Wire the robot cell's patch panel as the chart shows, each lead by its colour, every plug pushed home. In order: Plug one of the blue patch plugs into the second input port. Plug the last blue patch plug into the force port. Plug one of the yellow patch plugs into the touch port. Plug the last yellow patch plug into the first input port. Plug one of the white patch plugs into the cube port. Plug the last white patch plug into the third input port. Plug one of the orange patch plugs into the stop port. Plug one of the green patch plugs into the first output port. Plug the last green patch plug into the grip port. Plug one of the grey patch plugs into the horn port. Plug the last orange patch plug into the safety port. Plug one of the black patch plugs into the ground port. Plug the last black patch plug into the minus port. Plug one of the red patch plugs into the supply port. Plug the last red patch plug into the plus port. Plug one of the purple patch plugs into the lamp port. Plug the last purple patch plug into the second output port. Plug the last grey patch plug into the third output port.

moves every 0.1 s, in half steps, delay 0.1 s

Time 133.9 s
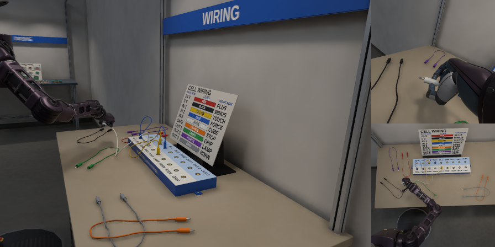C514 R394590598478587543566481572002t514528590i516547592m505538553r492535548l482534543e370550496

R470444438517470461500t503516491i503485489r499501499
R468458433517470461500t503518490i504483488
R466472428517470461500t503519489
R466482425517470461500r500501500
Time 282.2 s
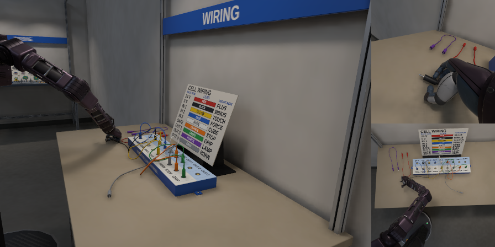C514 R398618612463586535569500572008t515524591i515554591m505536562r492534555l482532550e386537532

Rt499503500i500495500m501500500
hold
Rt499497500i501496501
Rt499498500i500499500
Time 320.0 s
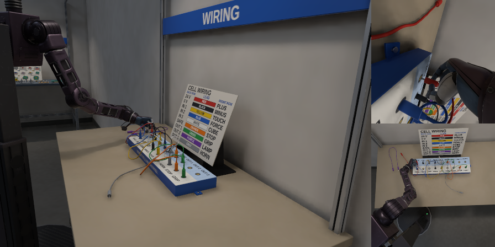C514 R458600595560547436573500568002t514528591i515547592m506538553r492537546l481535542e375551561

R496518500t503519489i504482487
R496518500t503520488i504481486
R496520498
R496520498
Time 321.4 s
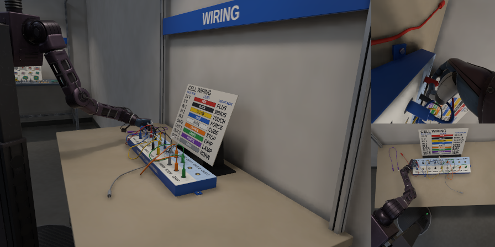C514 R458602595560547435573500568002t514529590i516547592m506538553r492537546l482535542e375551561

R493496501t499499500i500501500
R486488511t499497500i500503500
R476474522t499495500i500504499
R469454531t499491500i499509498m500499504r500498503l501498502
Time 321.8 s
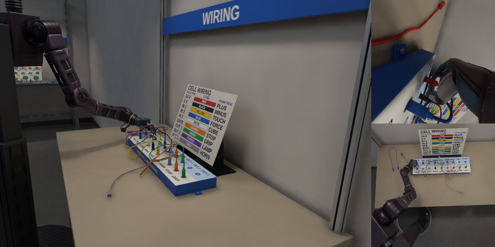C514 R457601596560547435573500568005t514526591i515550593m506538553r492537546l482535542e373551561

R469438531t500495500i498507499m500498506r500497504l500498504
R472426529t501498500m500499506r500499504
R477424524i500501500m500500505r500499503l500500505
R483448516m500501504r500499505
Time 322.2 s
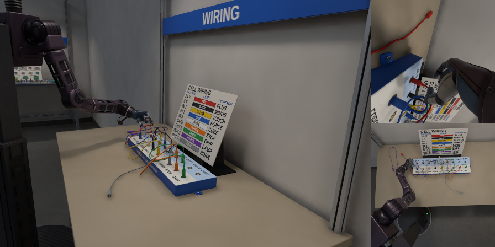C514 R451589602560547436573500568014t514521591i514557592m506536559r492535550l482533546e369552561

Rt500501500r500499504
Rr500500503
Rl500500501
Rr500500501
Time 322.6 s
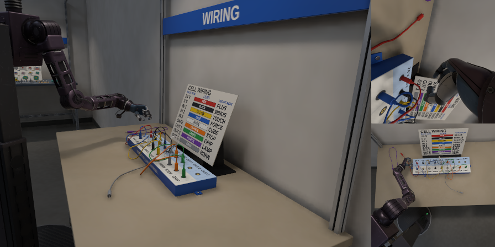C514 R450585603560547435573500568013t514522591i515558592m506537562r492534555l482533550e368553561

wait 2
R505488521514504503500i500499500
R514478540529508505500
R516468559543514508500e521488539
R511466563551516510500e528486534
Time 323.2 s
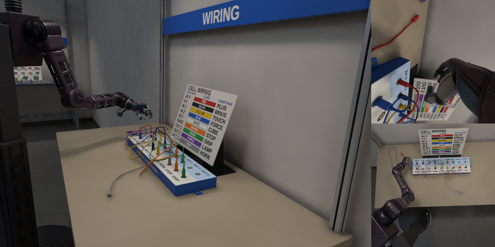C514 R451583608557556439576494565013t514522591i515557592m506537562r492534555l482533550e370552566

R506460561556518510500e522488533
R503458557558518509500
R499458551558520509500
R498460546559520507500
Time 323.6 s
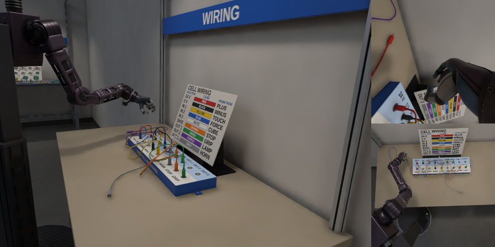C514 R453576620546578458583478551012t514522591i515557592m506537562r492534555l482533550e372550573

R497460538559522507500
R498462530558524509500
R503460526557524510500
R506458523556526510500
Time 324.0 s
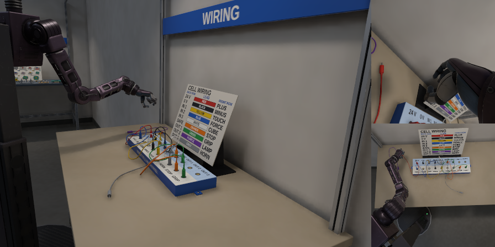C514 R452569628537592485591468526012t514522591i515557592m506537562r492534555l482533550e370549579

R510456525549524509500
R512454526546524507500
R512458526538520505500
R511462523531516504500
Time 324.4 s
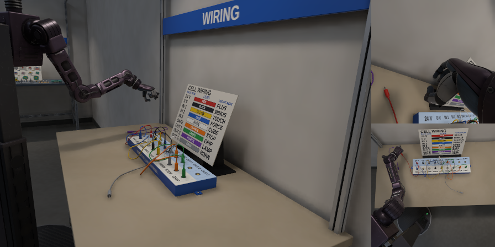C514 R454561634531595510595469501012t514522591i515557592m506537562r492534555l482533550e369546586

R505476516519508503500
R502488505
hold
hold
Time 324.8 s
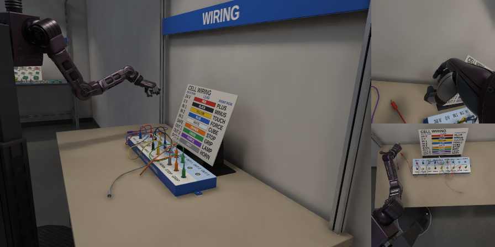C514 R456557637530593519595471493012t514522591i515557592m506537562r492534555l482533550e370545589

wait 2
R497500501
R497506501
R497516501e502516496
R496530498e504532497
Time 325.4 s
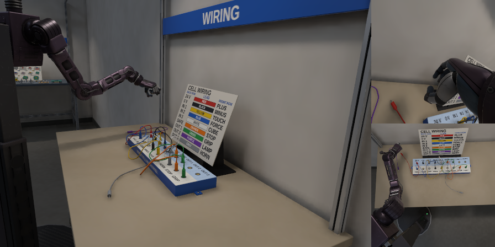C514 R456558637530593519595471493012t514522591i515557592m506537562r492534555l482533550e370545588

R496542498e503546499
R498550499e500548500
R497558501e498550499
R497554501e501548498
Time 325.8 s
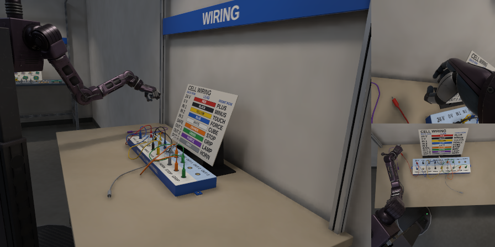C514 R456567636530594519595471493012t514522591i515557592m506537562r492534555l482533550e370554588

R497548501e501548498
R498544499e502546501
R498546499e500548500
R498544499e502546501
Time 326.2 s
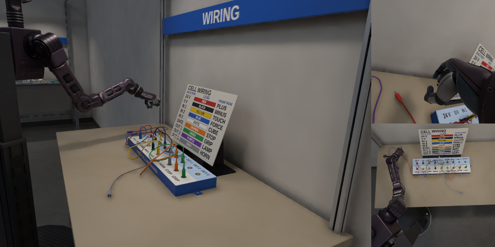C514 R456577636530594519595471493012t514522591i515557592m506537562r492534555l482533550e370564588

R498544499e502546501
R498544499e500546500
R497546501e500548500
R497544501e502548501
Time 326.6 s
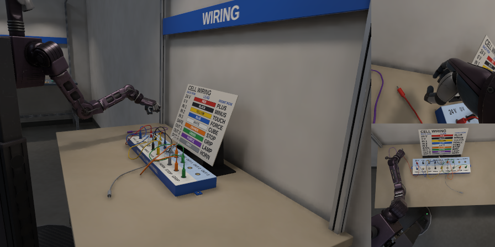C514 R456585636530593519595471493012t514522591i515557592m506537562r492534555l482533550e370572588

R497546501e502548501
R498544499e500548500
R498548499e501548498
R496544498e501548498
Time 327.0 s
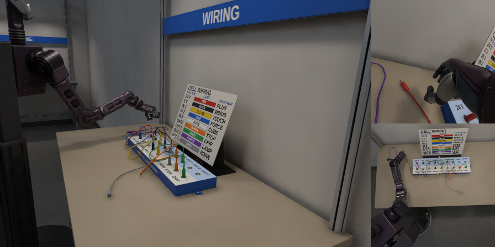C514 R456594637530593519595471493012t514522591i515557592m506537562r492534555l482533550e370582588

R498542499e502546501
R498530499e503544504
R497518501e503528504
hold
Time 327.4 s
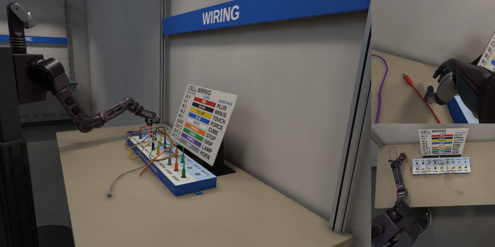C514 R456602636530593519595471493012t514522591i515557592m506537562r492534555l482533550e370590588

hold
hold
hold
R506482514514510503500
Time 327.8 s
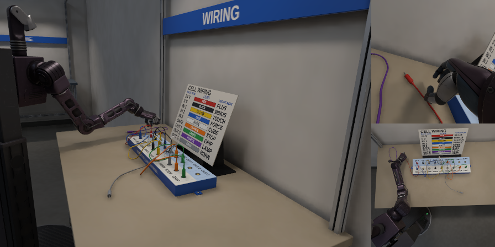C514 R456602637530593519595471493012t514522591i515557592m506537562r492534555l482533550e370590588

R514466529530518506500
R518462540544530510500
R513478533545534513500
R501510516540536518500
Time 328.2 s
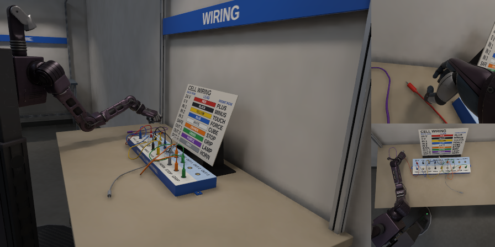C514 R458597642529590533594479475012t514522591i515557592m506537562r492534555l482533550e371585597

R491540496531530520500
R485554481520522519500
R486550480513516515500e492514485
R489530486506508510500e499512484
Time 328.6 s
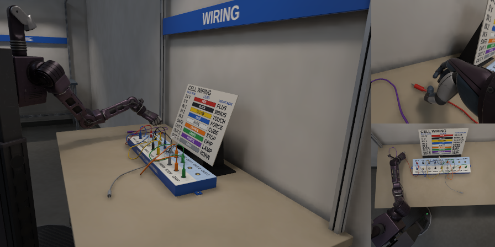C514 R457604642525586545590496456012t514522591i515557592m506537562r492534555l482533550e368585598

hold
hold
hold
hold
R511514514500502500500
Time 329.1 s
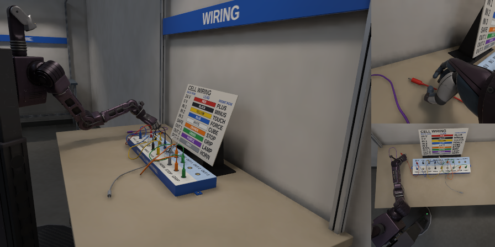C514 R456607641524586546589500454012t514522591i515557592m506537562r492534555l482533550e368586597

R524528528
R532538536
R527538531
R518536522
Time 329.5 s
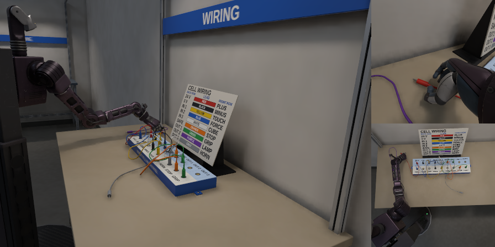C514 R461613647524586545588500453012t514522591i515557592m506537562r492534555l482533550e373582599

R508530515
R505526509
R502520505
hold
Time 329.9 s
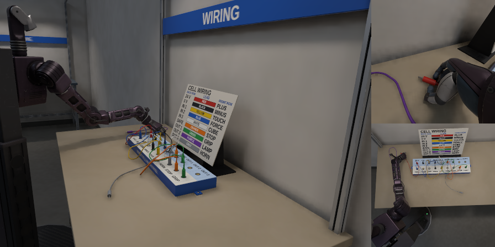C514 R463618649524586545588500453012t514522591i515557592m506537562r492534555l482533550e376580600

R497506501
hold
Rm499500501
hold
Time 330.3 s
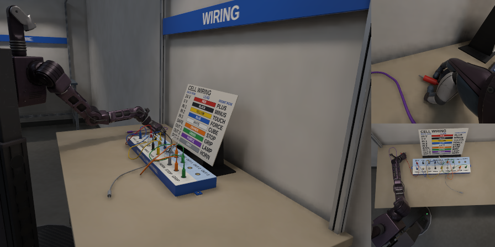C514 R463618649524586546588500453012t515522590i515556591m505537562r492534555l482533550e376580600

Rt500504500i500495500
Rt500505500
hold
Ri501495500
